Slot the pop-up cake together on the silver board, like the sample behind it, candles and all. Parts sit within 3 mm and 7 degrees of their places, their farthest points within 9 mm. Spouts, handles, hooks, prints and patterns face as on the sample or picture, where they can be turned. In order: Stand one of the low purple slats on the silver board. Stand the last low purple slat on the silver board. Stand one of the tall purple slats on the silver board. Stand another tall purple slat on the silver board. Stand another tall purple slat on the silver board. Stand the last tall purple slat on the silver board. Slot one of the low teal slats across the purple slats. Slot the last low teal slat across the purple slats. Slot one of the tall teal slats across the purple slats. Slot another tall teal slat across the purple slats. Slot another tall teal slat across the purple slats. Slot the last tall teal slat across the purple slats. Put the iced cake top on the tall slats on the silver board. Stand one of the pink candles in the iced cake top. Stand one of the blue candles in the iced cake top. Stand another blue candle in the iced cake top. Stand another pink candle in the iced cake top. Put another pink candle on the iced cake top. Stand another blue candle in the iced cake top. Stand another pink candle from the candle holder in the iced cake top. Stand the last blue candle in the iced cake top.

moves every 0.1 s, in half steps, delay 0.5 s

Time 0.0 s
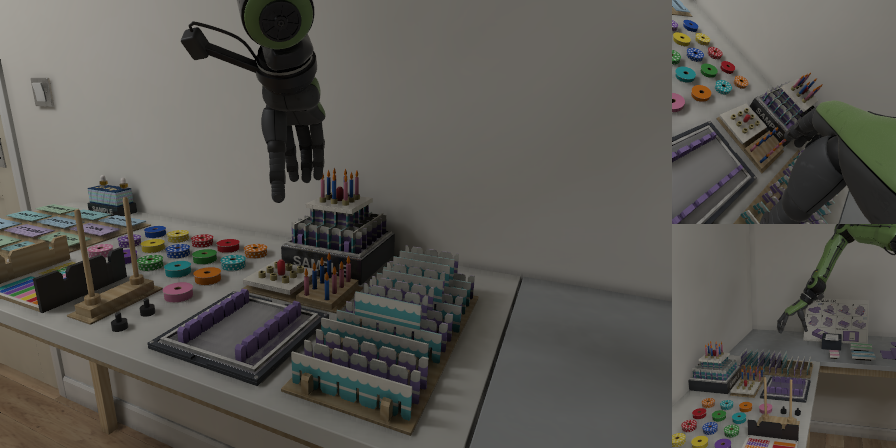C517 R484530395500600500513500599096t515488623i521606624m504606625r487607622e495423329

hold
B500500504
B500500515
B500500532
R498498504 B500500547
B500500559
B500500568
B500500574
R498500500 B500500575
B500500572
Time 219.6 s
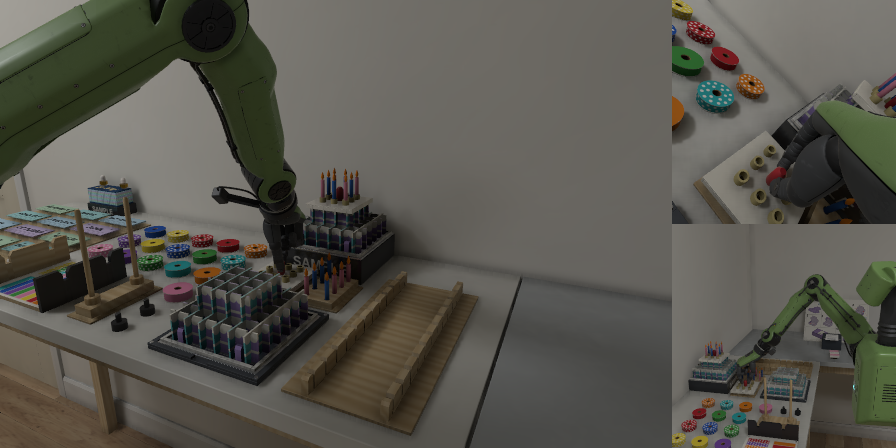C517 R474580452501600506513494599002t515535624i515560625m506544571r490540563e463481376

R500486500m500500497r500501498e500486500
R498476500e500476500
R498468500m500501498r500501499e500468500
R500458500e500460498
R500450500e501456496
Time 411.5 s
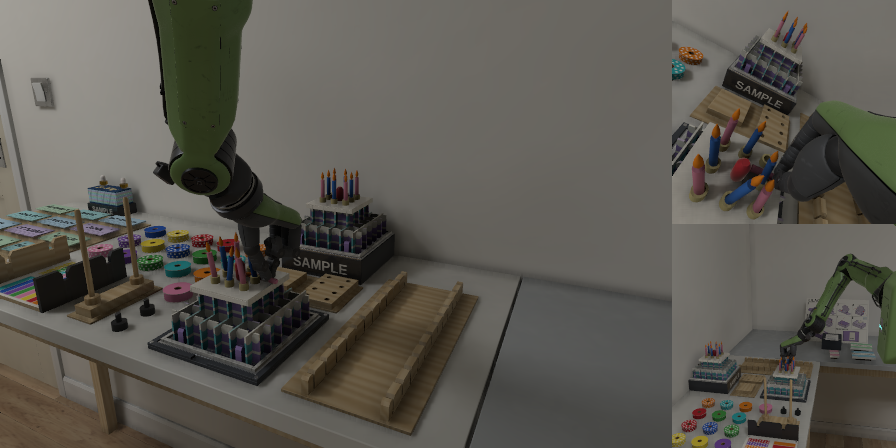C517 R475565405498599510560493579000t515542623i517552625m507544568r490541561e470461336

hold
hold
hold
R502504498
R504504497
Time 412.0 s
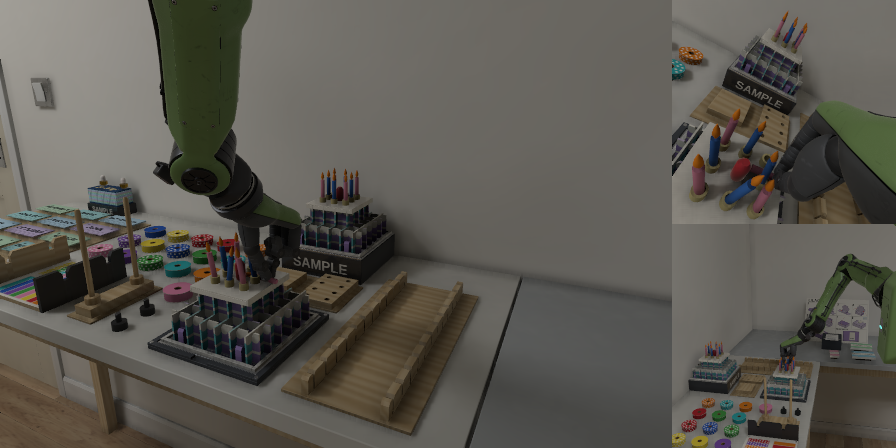C517 R475565405498599510560493579000t515542623i517552625m507544568r490541561e470461336

R506502497
R507502495
R509502495502500498500
R509502495
hold
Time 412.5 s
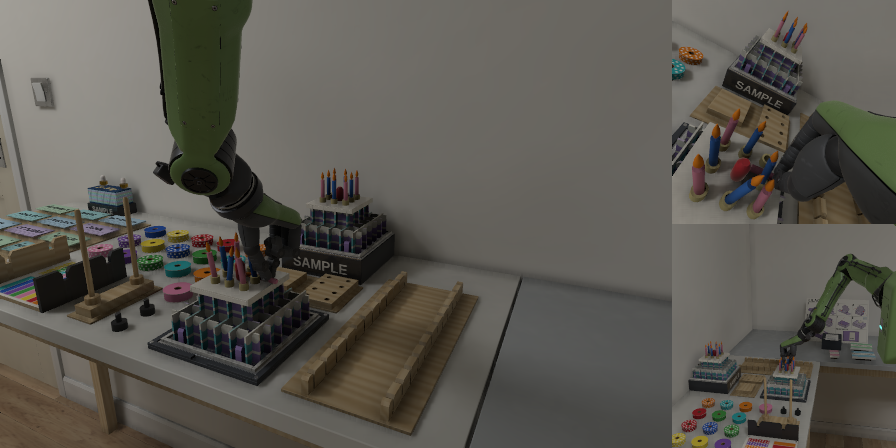C517 R475565405498599510560493579000t515542623i517552625m507544568r490541561e470461336

R502502496
hold
hold
hold
hold
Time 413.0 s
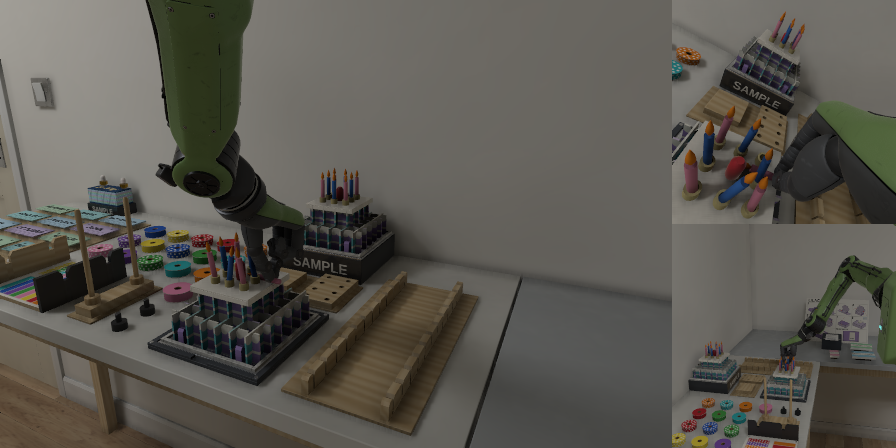C517 R476565404499599512560491579000t515542623i517552625m507544568r490541561e470463333

hold
hold
hold
R500500500500500500500
hold
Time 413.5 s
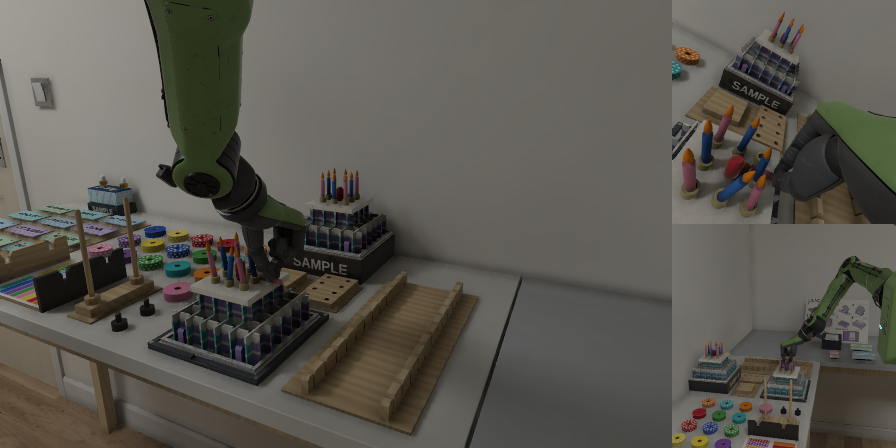C517 R476565404499599512560491579000t515542623i517552625m507544568r490541561e470463332

hold
hold
R500500500
hold
hold
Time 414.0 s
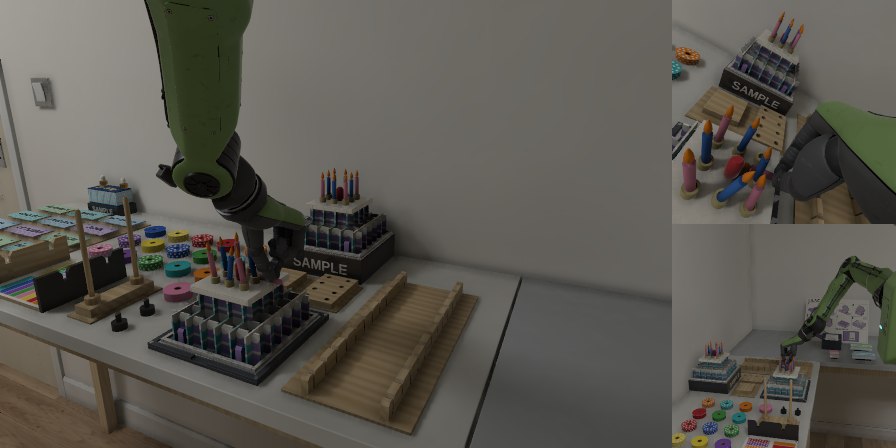C517 R476565404499599512560491579000t515542623i517552625m507544568r490541561e470463332

hold
Rt500502499
Rt500500499i500500499m500500501
Rt500494500i500505500m500500503r500499503
Rt500489501i499510501m500500505r500499505
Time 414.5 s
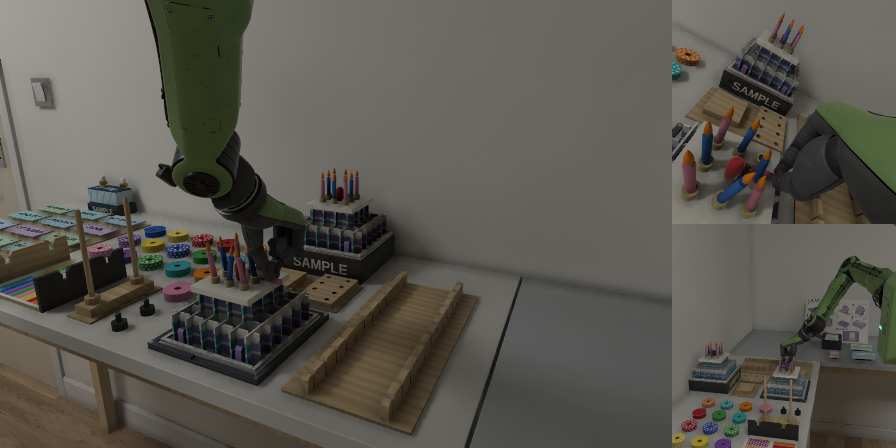C517 R476565404499599512560491579000t515542623i517552625m507544568r490541561e470463332

Rt500489501i499510501m500500505
Rm500500502
Rt500498500m500500501r500500501
hold
hold
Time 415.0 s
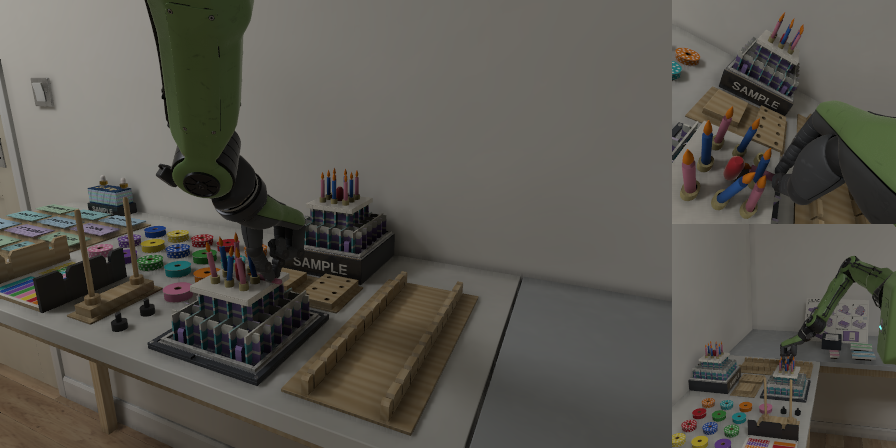C517 R476565404499599512560491579000t515539623i517555625m507543570r490540562e470463332

hold
hold
R502500496500494498500
R507500493502490496500
R507500493503488494500
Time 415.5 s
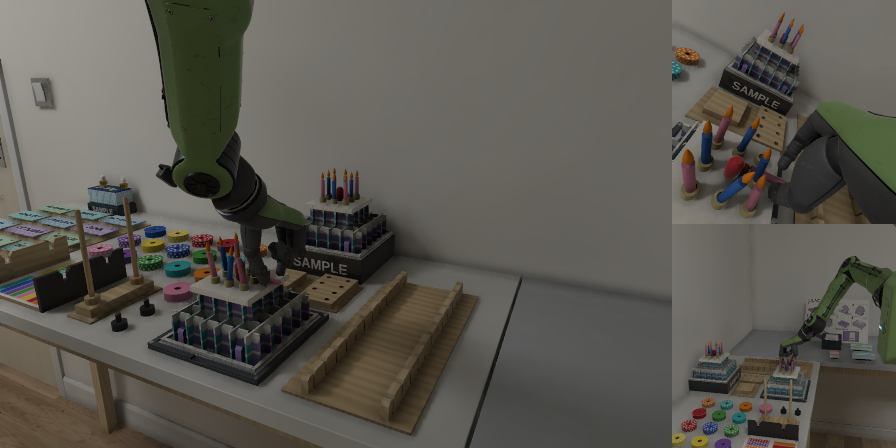C517 R476565404499599512560491579008t515531624i516563625m507544574r490540566e470463332

R505500495503488494500
R502500498501492496500
R500500500500496498500t500501500
hold
hold
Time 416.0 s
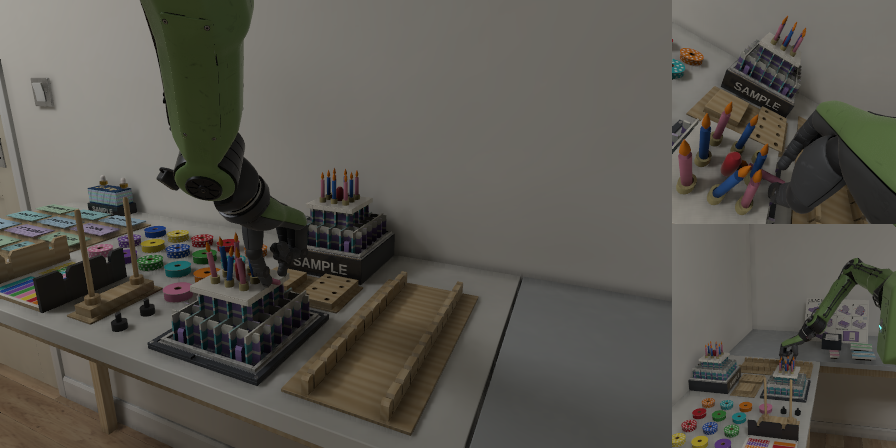C517 R477565404500599513556489582008t515531624i516563625m507544574r490540566e470465329

hold
R500502500
R500504500
R500504500
hold
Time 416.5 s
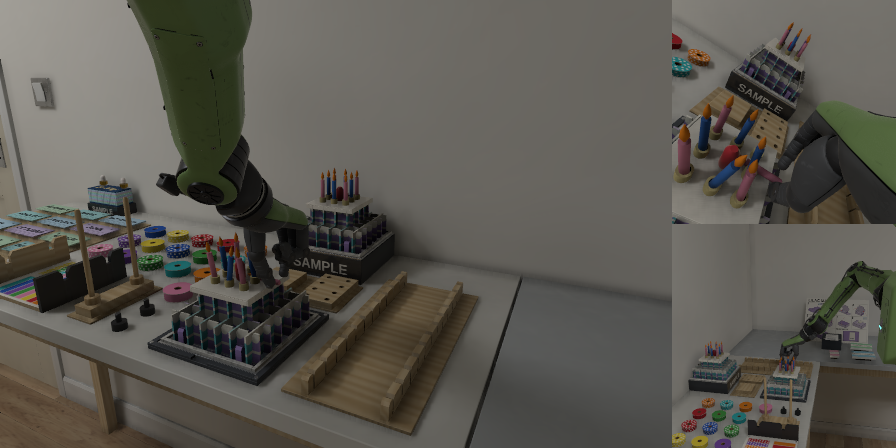C517 R478565403502599513552487585007t515531624i516563625m507544574r490540566e470469324

hold
hold
hold
R500504502
hold
R500504500
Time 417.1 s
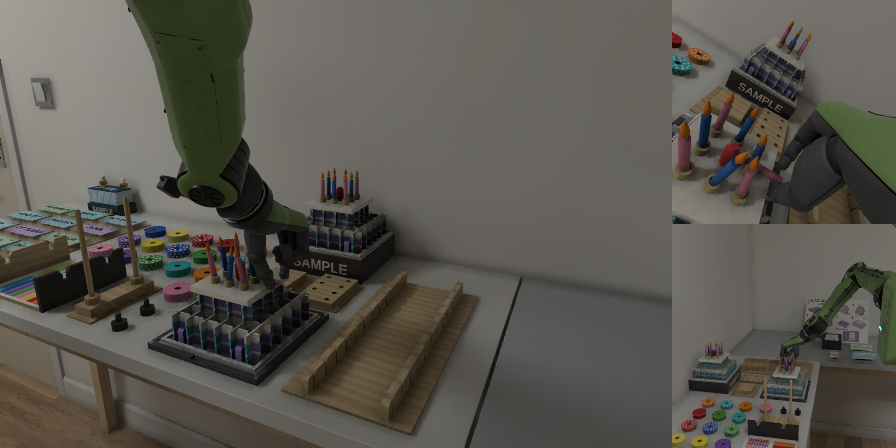C517 R478566403502599513552487585007t515531624i516563625m507544574r490540566e469469324

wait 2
Rt500499501
Rt500503501i500497501
Ri500497500
Rt500505500i500495500
Rt500506500i500494500
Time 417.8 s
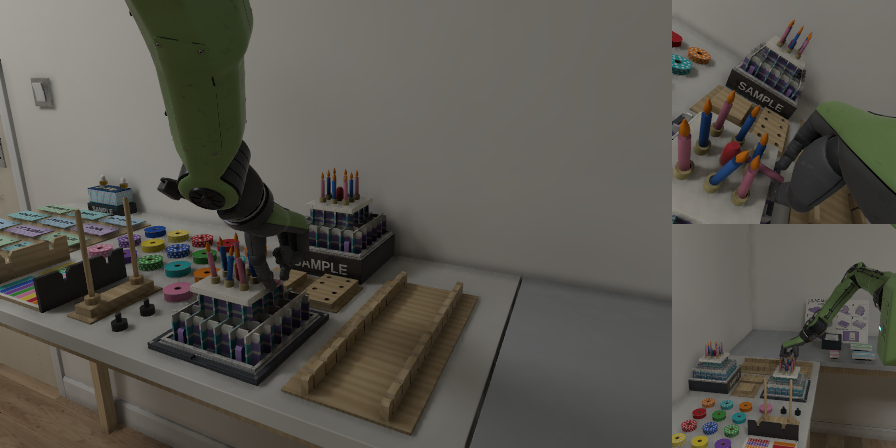C517 R478567403502599513552487585007t515532624i516563625m507544574r490540566e470470324

Rt500506500i501495500
Rt500506499i501493499
Rt501504498i501494498m500500499
Rt501506497i501492497m500500497r500500497
hold
Rm500500497r500500497
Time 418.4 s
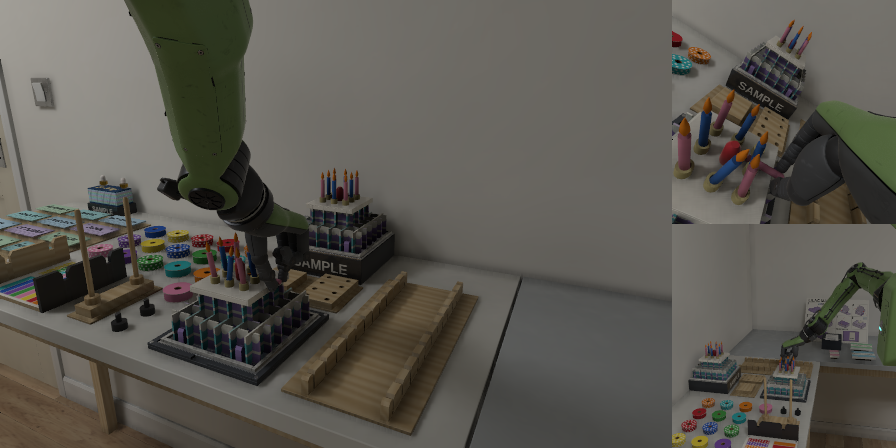C517 R478567403502599513552487585000t515536625i516558626m507544574r490540566e470470324

Rm500500497r500500497
R500496500
R500486500m500500497r500501498e500488498
R500478500e500482498
R498482500e500484498
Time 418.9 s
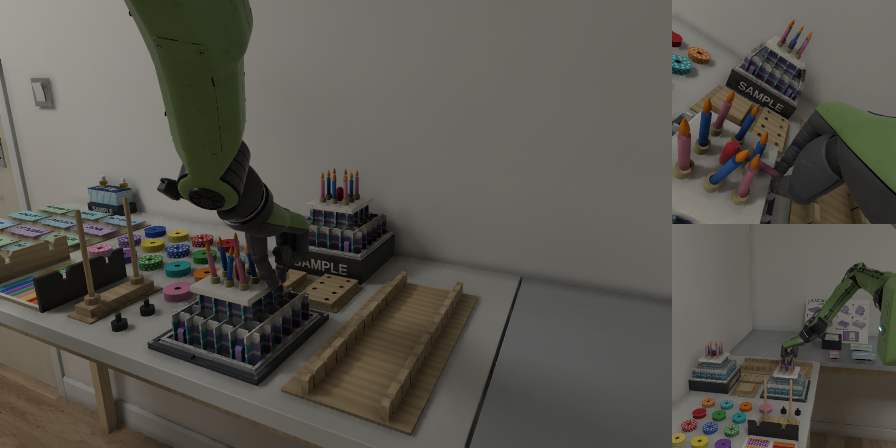C517 R478567403502599513552487585000t515537624i516556626m507544572r490540564e470470324

Rm500500499r500501499
hold
hold
hold
hold
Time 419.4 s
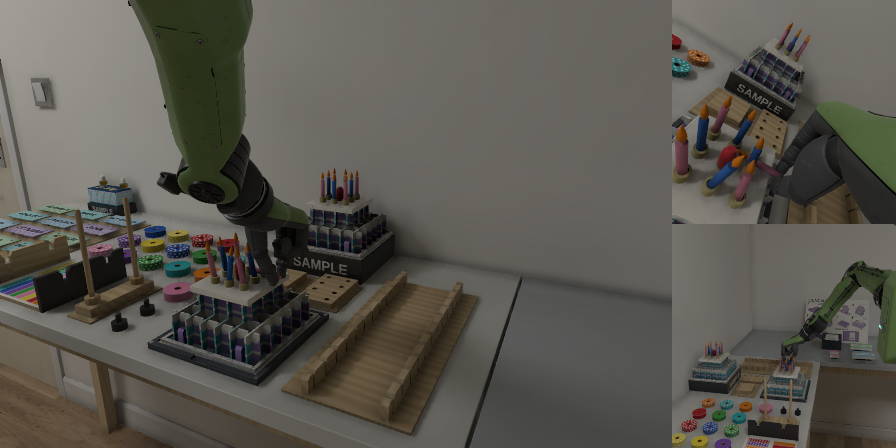C517 R478564403502599514552487585000t515537624i516556626m507544567r490541560e469468324

R513498492501506490500
R531498482501512480500
R544500473497512475500
R550504472491508475500
R545514478488492482500
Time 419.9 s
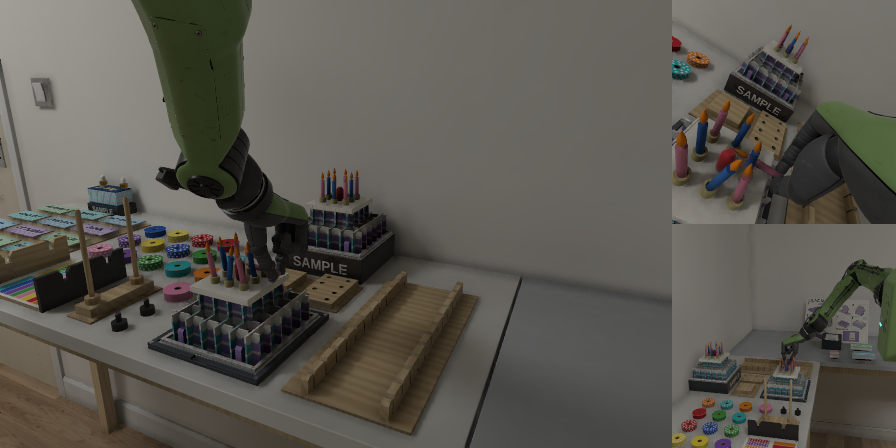C517 R478564403502599514552487585000t515537624i516556626m507544567r490542559e469467324

R538522485485476490500
R530524486484468496500
R524520487486466498500
R520518486488466500500
R520516486488466500500
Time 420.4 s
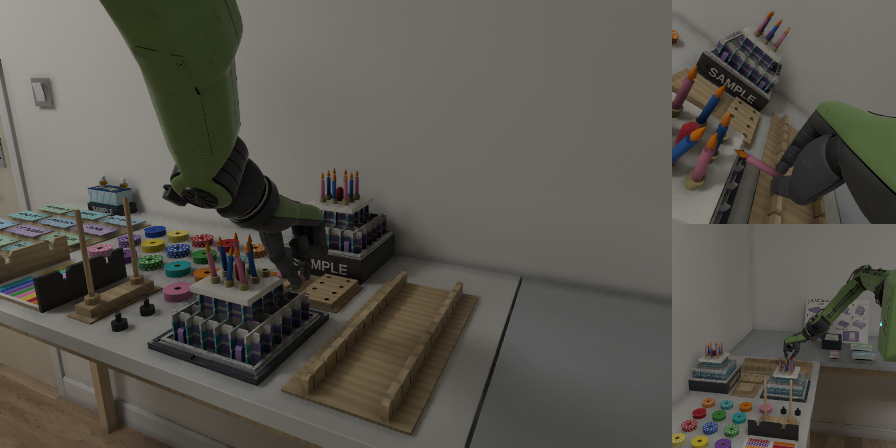C517 R488564398520597510554481582000t515537624i516556626m507544567r490542559e468472318

R518514484488466502500
R516510482490464503500
R514506482492464503500
R513502477492464503500
R513500477492464503500
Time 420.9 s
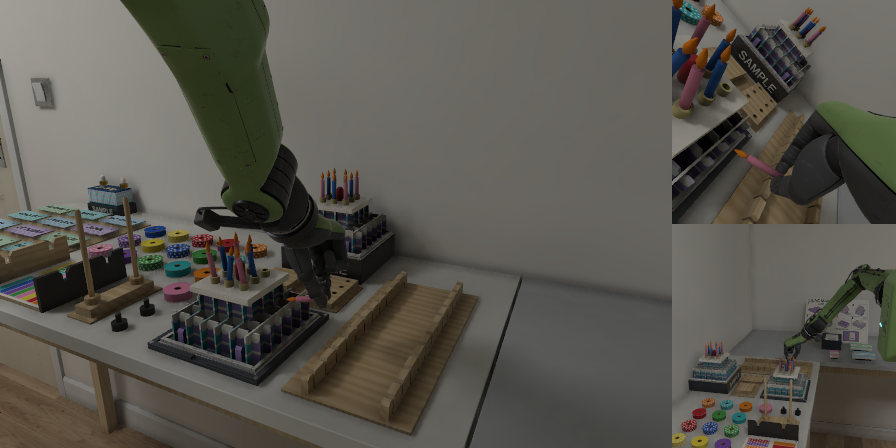C517 R495570394521598504528490596000t515537624i516556626m507544567r490542559e469472319

R513496477492464503500
R511494475494466503500
R511488475495466505500
R510486473495464505500
R510482473495464505500
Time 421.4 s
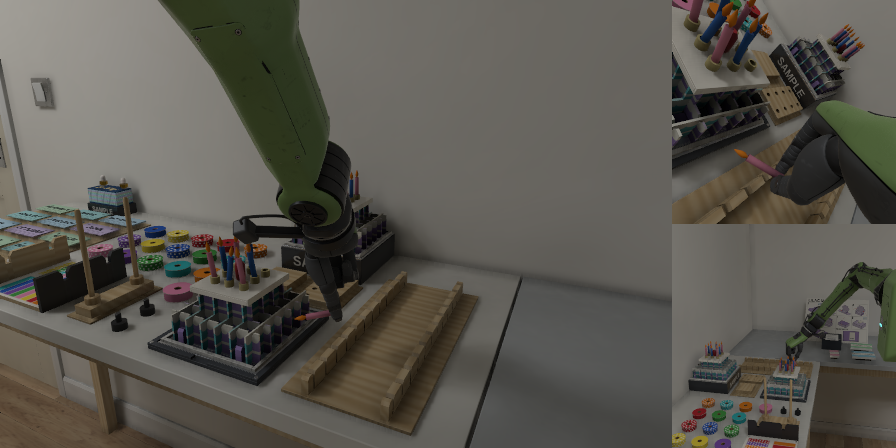C517 R499571389518598502496499600000t515537624i516556626m507544567r490542559e469470322

R508478473497464506500
R506476472497464506500
R504472470497464508500
R504468470499464508500
R504464470501464508500
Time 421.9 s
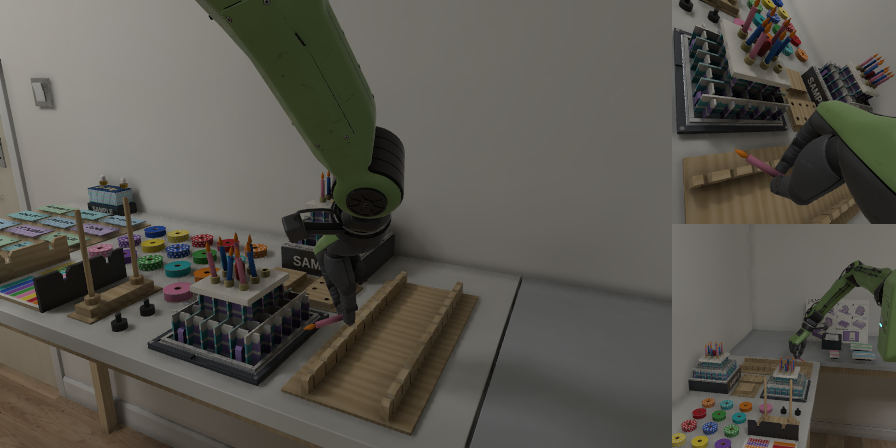C517 R502569382514599502464503593000t515537624i516556626m507544567r490542559e470468326

R502460472501466508500
R499460474501468510500
R499464478501472508500
R498478486501484506500
R499490496500494502500
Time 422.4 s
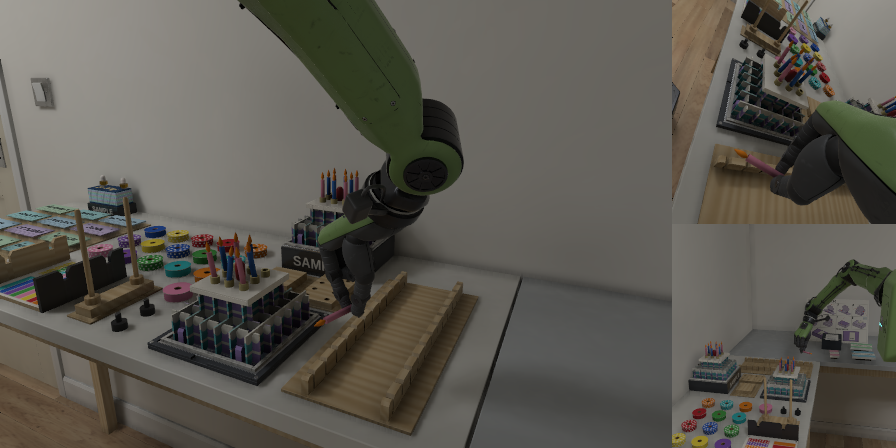C517 R504562375507600505436501577000t515537624i516556626m507544567r490542559e471467331

hold
hold
R498502500
R498508500e500508498
R500522500e500520498
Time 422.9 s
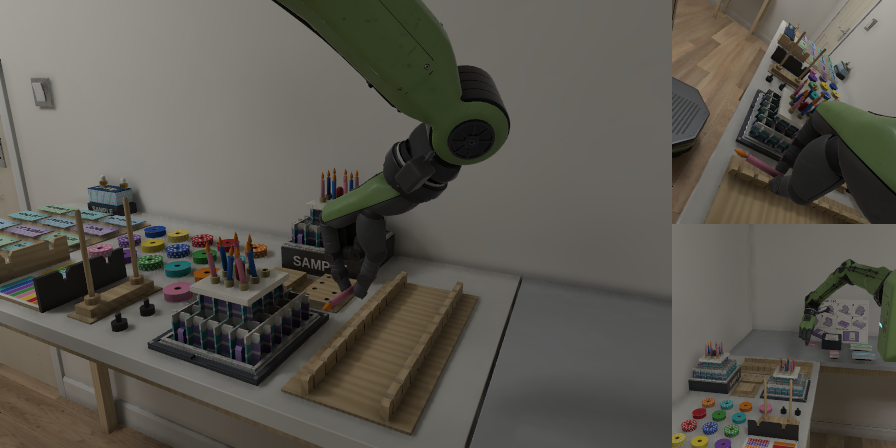C517 R504554369499600507421495561000t515537624i516556626m507544567r490542559e471466335

R500536500e500536500
R500550500e500544500
R502556500e500548498
R502556500e500548498
R500550502e500546500
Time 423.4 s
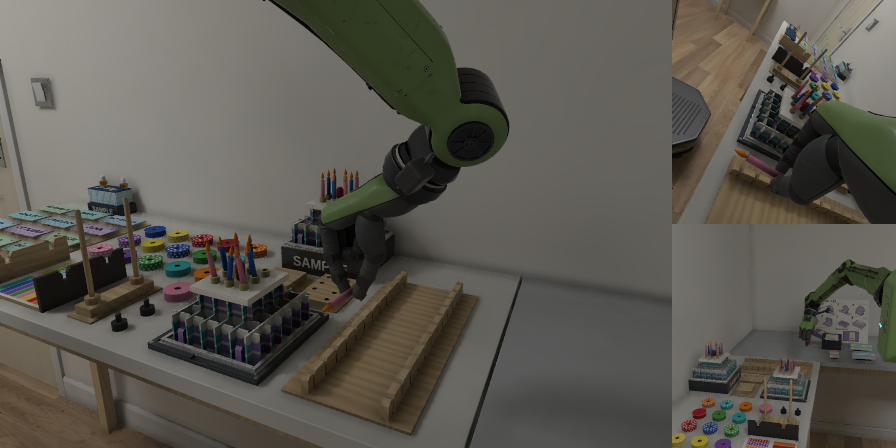C517 R503555369499600507420495560000t515537624i516556626m507544567r490542559e471467335

R500546502e500546500
R502546502e500546500
R504546501e500546500
R502544500e500546500
R502536500e500544500
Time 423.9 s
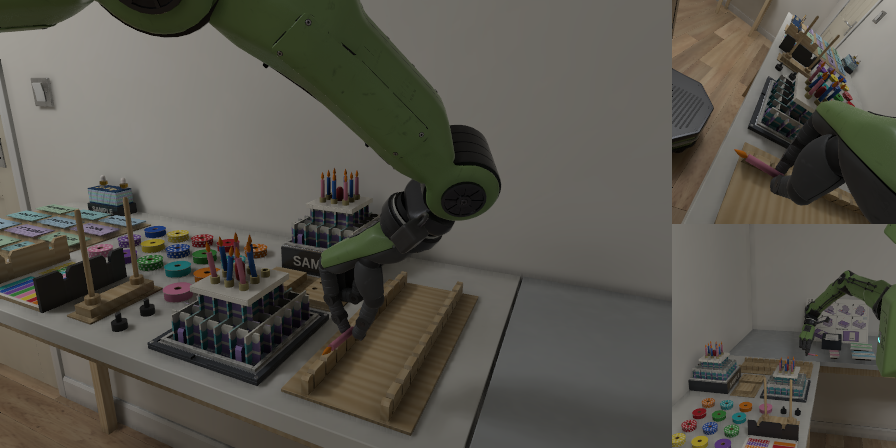C517 R503568369500600506421496561000t515537624i516556626m507544567r490542559e471478335

R500524502e500532500
hold
hold
hold
hold
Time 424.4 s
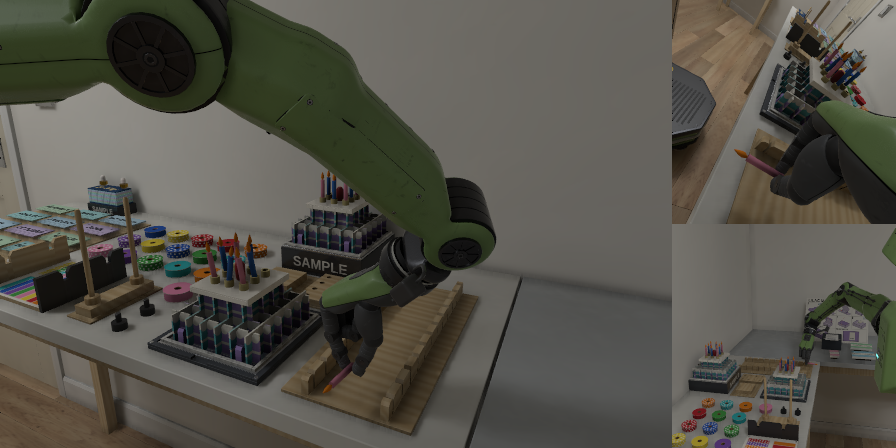C517 R503580369500600506420496561000t515537624i516556626m507544567r490542559e471491335

hold
R500504500
R500512500e500514500
R500524500e500526500
R500530500e500532500
R500520500e500522500
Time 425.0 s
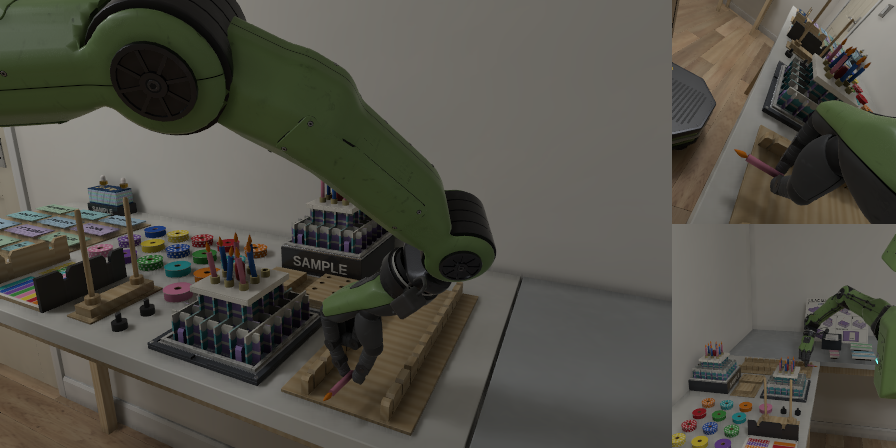C517 R503582369499600507420495560000t515537624i516556626m507544567r490542559e471494335

Rt502507498e500508500
hold
hold
R500502500
hold
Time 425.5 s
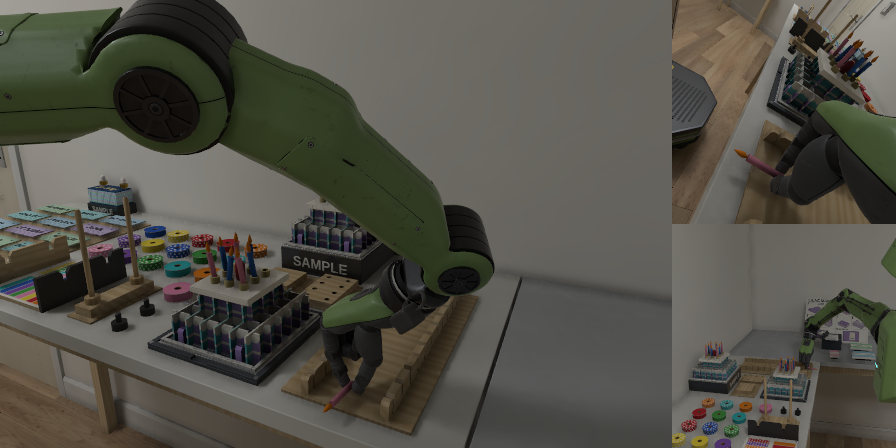C517 R503587369499600506420495560000t515537624i516556626m507544567r490542559e471499335

Rt500503499i500497499
Rt500499500i500499500
Rt500498500i500501500
Rt500497500i500502499
Rt500496500i500504499
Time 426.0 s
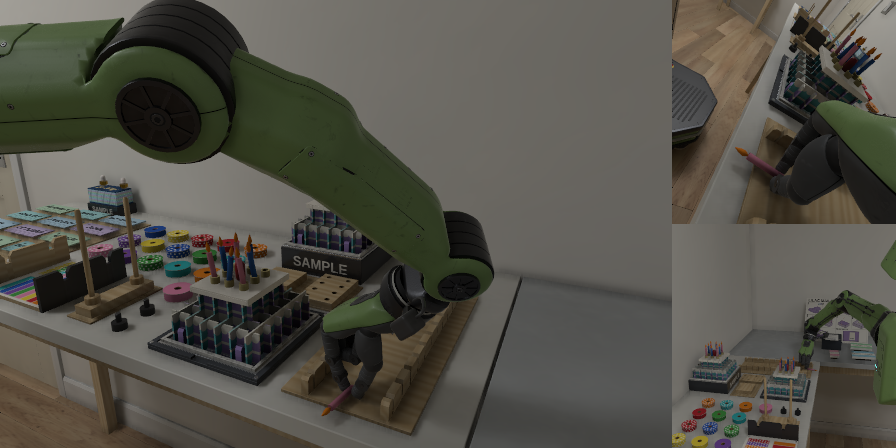C517 R503587369499600506420495560000t516538624i516556626m507544567r490542559e471499335

Rt500496500
Rt500495501
hold
Rt500496501
Rt500496501
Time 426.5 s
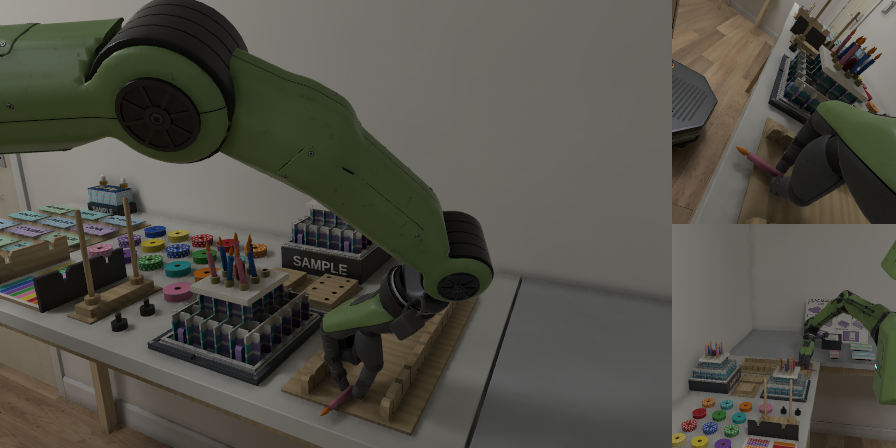C517 R503587369499600506420496560000t516537624i516558626m507544567r490542559e471499335

Rt500496501
Rt500495501
hold
R500500500t499503500i500496500m499500508r500498507
R500498500
Ri500496500
R500498500t500504500i500495500
hold
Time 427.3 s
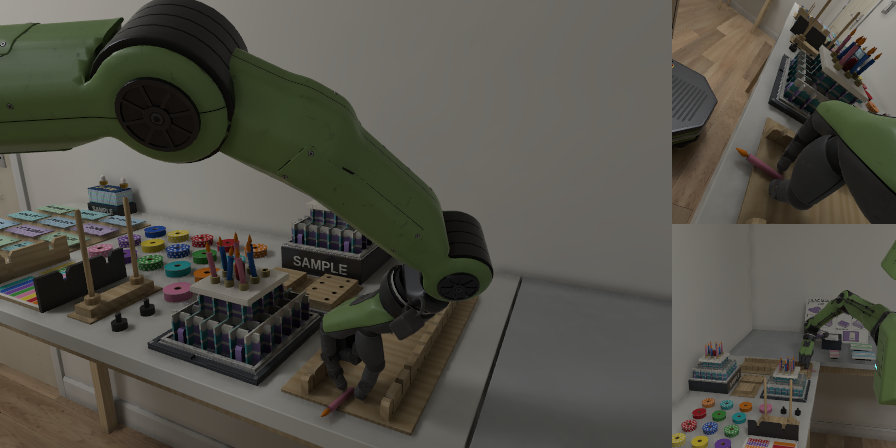C517 R503587369499600506420496560004t516533624i516561625m507544567r490542559e471499335

Rt500504500i500495500
Rt500501500i500499500
Rt501502499i501496498m501500498r500500499
Ri501496498m501500497r500500497
R498500498500500502500t500504499i500499499m500500497
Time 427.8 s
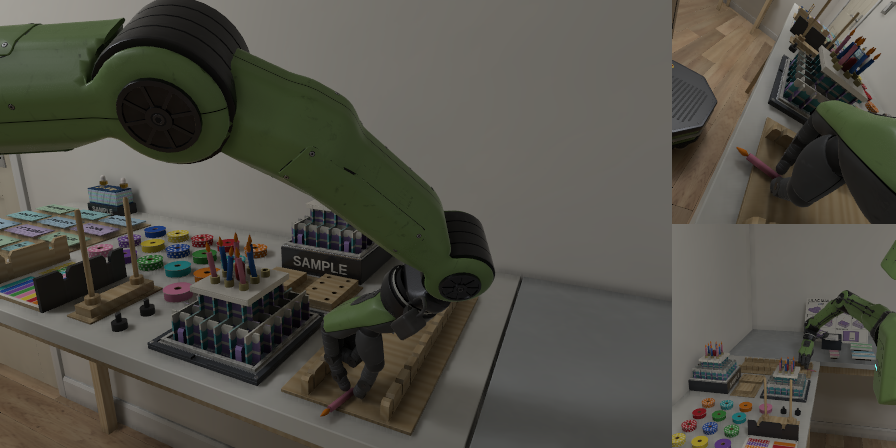C517 R504587369499600506420495560000t515537624i516556626m506544574r490540566e471499335

R497502496t500504499m500500497r500500497
R497502496502500502500t500503499i500502500r500501498
R497502496t501503499i500502500
hold
hold
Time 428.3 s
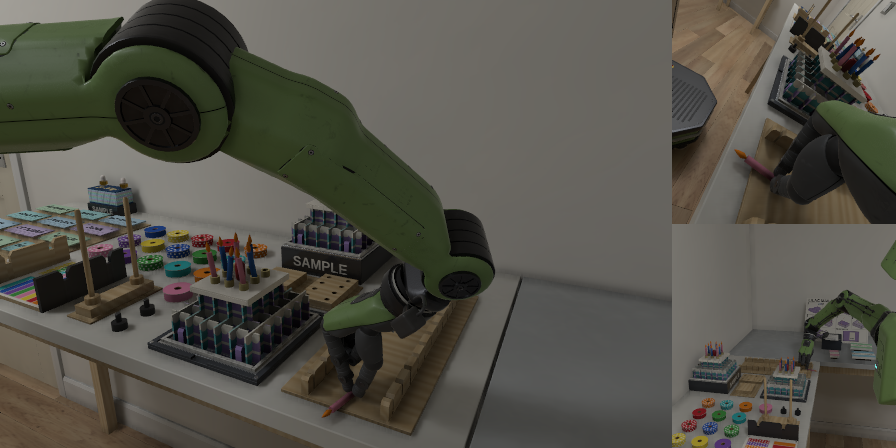C517 R504587369499600507420495560000t515537624i517550625m506544573r490540565e471499335

hold
Rt501501499i500501500
Rt499500500i500501500
Rt500499500i500502501
Rt500498500i499504501
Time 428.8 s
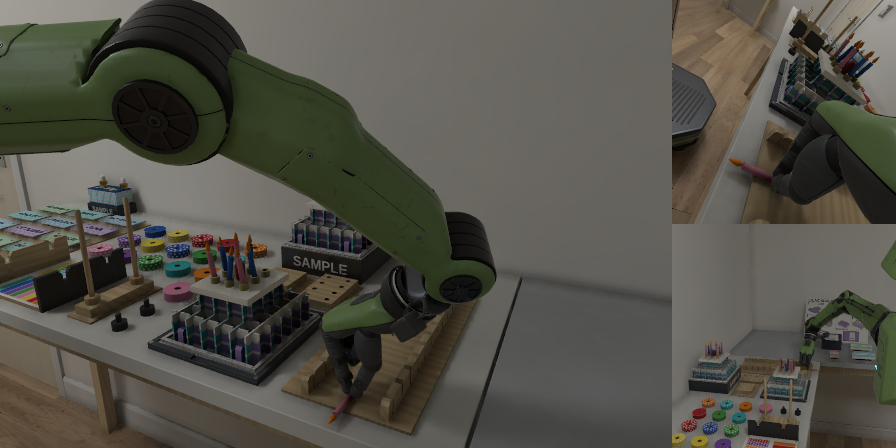C517 R503587369498600507420494560000t515538624i517549625m506544570r490541562e471500334

Rt500497500i499505502
Rt500492500i498513501m500500501r500500501
Rt500490500i497520501m500500503r500499503
Rt501495500i499512499m500500503r500499503
Rt501501500i500502499r500500503
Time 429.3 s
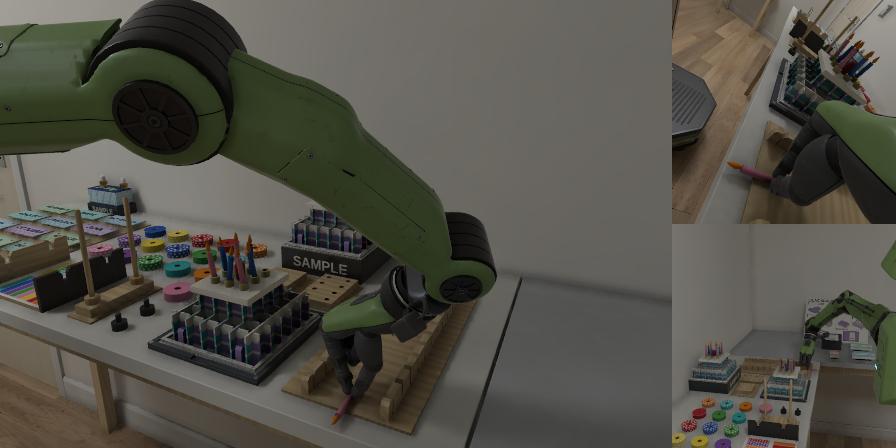C517 R503587369498600507420494560000t514537624i517549625m506544570r490541562e471500334

Rt500504501i500496500m500500502
Rr500500501
Rt500502500i500498500
hold
hold
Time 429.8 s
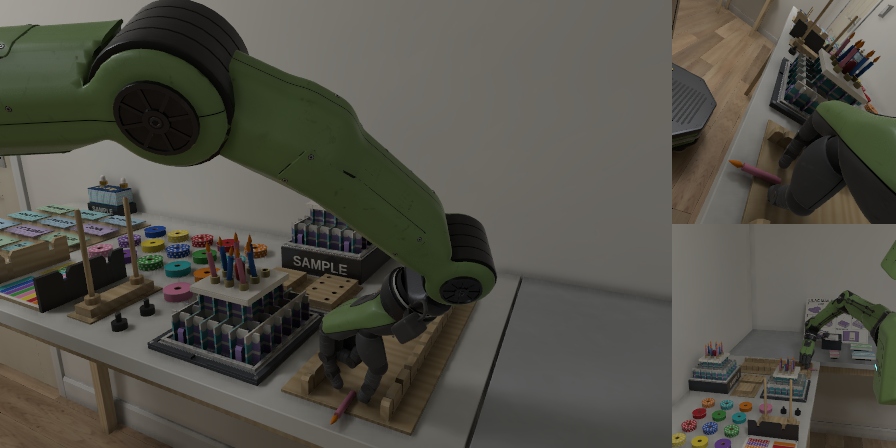C517 R503587369498600507421494560012t515528624i515566625m507544573r490540565e471500334

R498496500
R498482500e500484502
R498464500e500468502
R498450500e500456502
R498444500500500500500e500452502
R498444500e500452502
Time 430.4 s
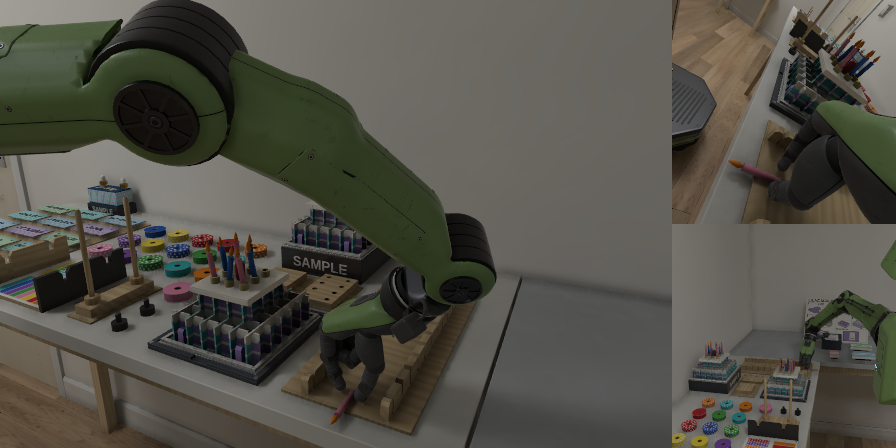C517 R503587369498600507420494560006t515532624i515562625m507544574r490540566e471500334

R500450500e500454502
R498462500e500458500
R498480500
hold
hold
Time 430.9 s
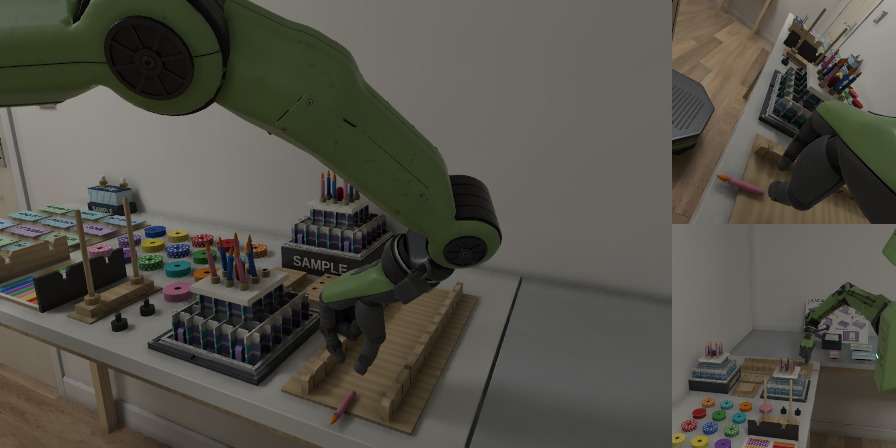C517 R503576369497600507420493560006t515532624i515562625m507544574r490540566e471491334

hold
hold
hold
R498492500e500492502
R500478500e500478502
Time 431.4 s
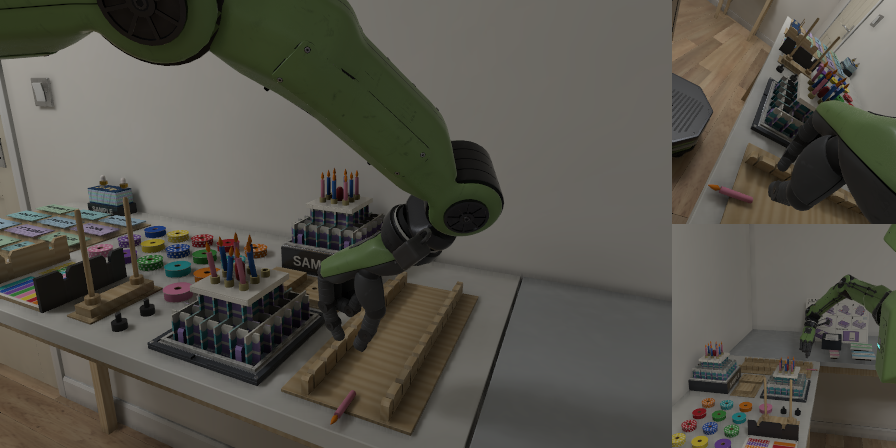C517 R503570368497600507420494560006t515532624i515562625m507544574r490540566e471483334

R500468500e500468502
R498468500e500468502
R498480500e500480500
hold
hold
R500500500
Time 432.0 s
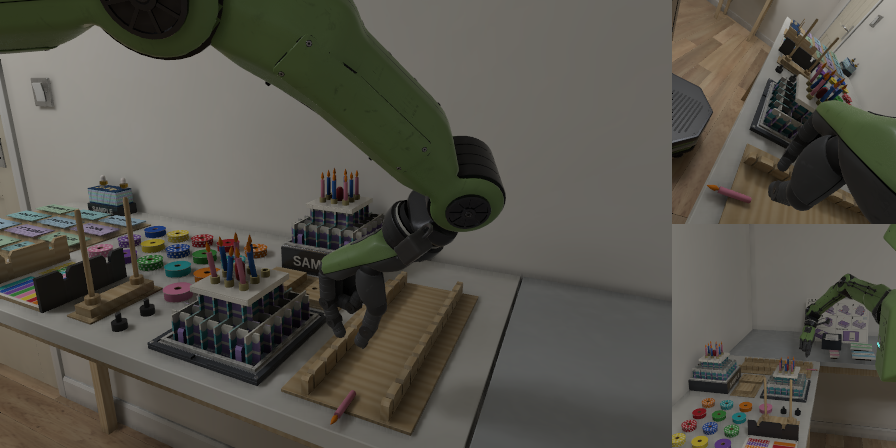C517 R503568369497600507420494560006t515532624i515562625m507544574r490540566e471481334

hold
hold
R499502496508496497500
R498506488523492493500
R496510481534490490500
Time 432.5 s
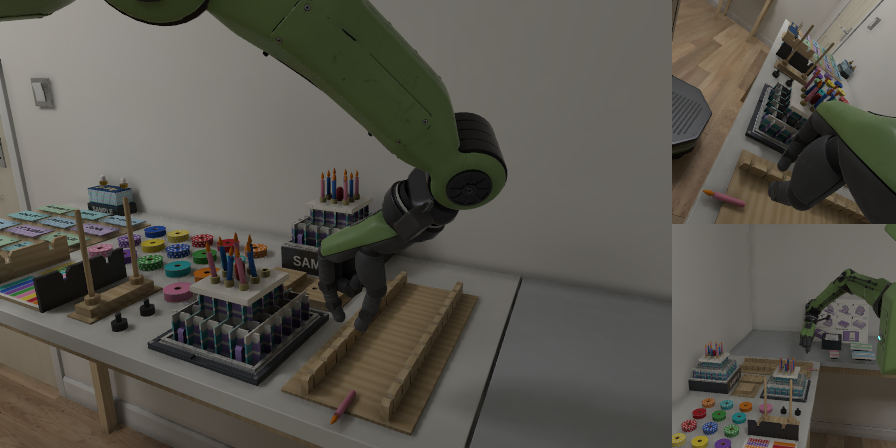C517 R503564368497600507420494560006t515532624i515562625m507544574r490540566e471476334

R496512481536490488500
R496514483534492486500
R496516485534494486500
R494518485534494486500
R494520483534496484500
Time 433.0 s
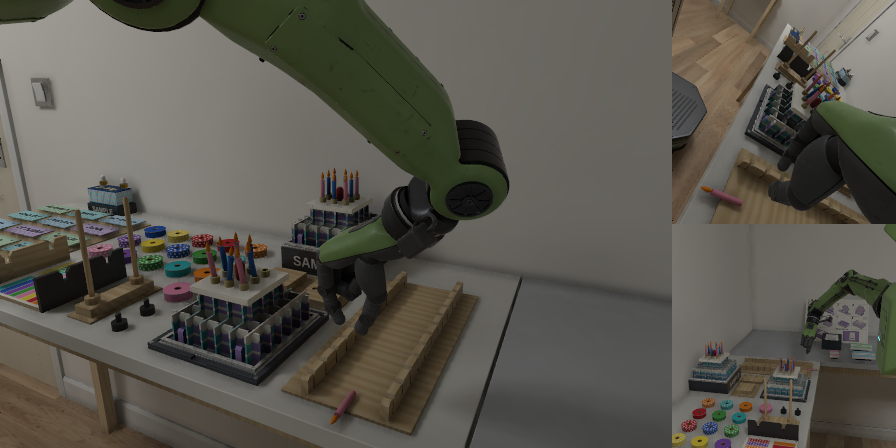C517 R503564367500598518418490556006t515532624i515562625m507544574r490540566e471478331

R494522485534498484500
R494522487533500482500
R494524487533500482500
R494524487533500480500
R493526489531502478500
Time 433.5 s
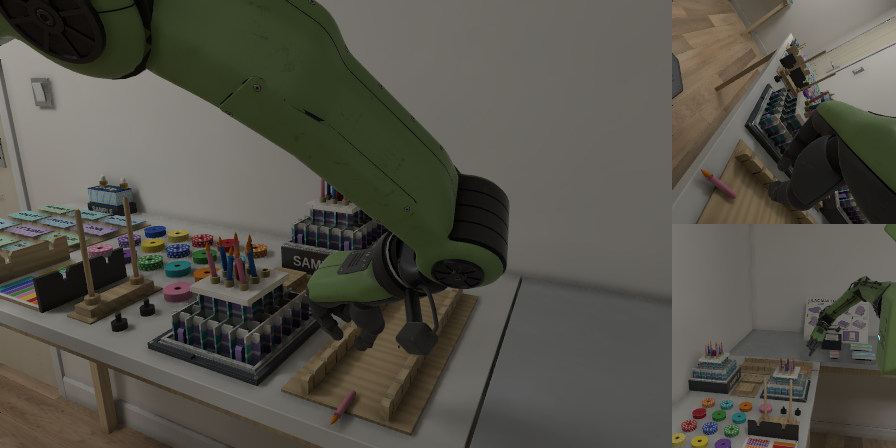C517 R502568364509588547413484546006t515532624i515562625m507544574r490540566e468485317

R493526489529502478500
R491530491529504478500
R489530491527504475500
R489530493525506475500
R491528493523506475500
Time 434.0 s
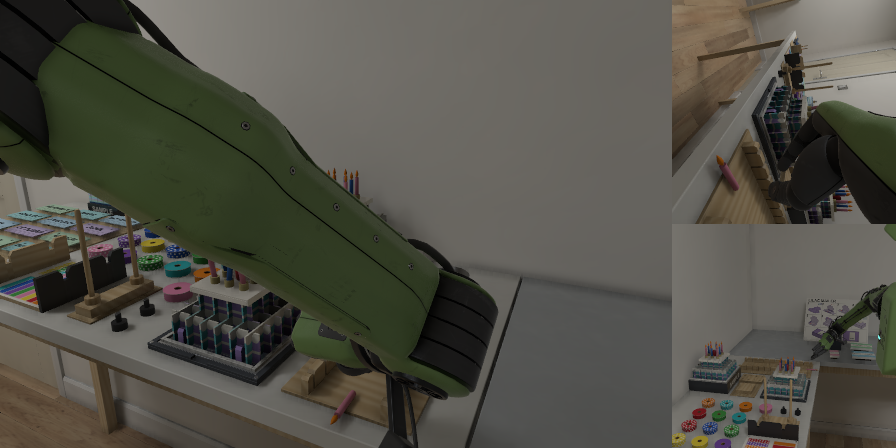C517 R501574362522567571410485541006t515532624i515562625m507544574r490540566e462496305

R493520495517504480500
R496510499
hold
hold
hold
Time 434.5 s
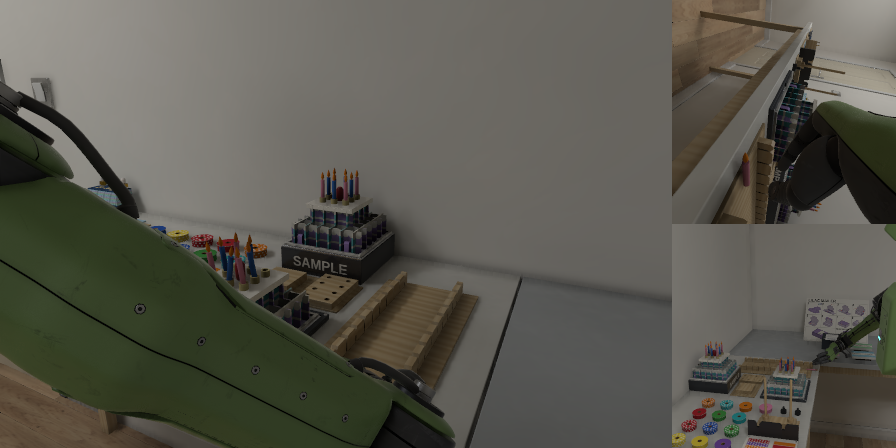C517 R499580360536541584409494542006t515532624i515562625m507544574r490540566e455510298

R500506498e500508500
R500520500e500522500
R500534500e500536500
R500536500e500538500
R500524500e500526500
R500508500
